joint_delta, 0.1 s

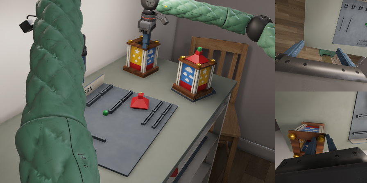R joints 103 50 -93 79 -84 98 -164, 900 -424 168, 0 0 -100, -23 97 0, 33. L joints 118 59 -90 105 111 -109 49, 687 362 340, 0 0 -100, 0 -100 0, 110. Torso joints 530. Base. Camera 216 852 709, 42 -77 -48, -85 -52 8

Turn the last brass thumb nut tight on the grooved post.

R500500500500500500520484
